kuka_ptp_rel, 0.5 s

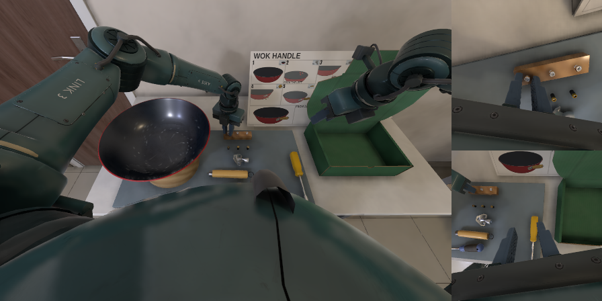R joints 110 54 -109 119 -97 62 41, 469 -172 1056, 37 19 -91, 46 -89 0, 34. L joints 90 11 -127 63 -70 58 31, 548 100 850, -1 0 -100, -24 -97 0, 16. Torso joints 447. Base. Head 12 55. Camera 100 15 1364, 56 12 -82, 21 -98 0

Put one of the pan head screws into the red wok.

L: PTP_REL {A1 -0.05, A2 -0.04, A3 -0.02, A4 -0.08, A5 0.01, A6 0.03, A7 -0.04}
L: GRIP(0.0)
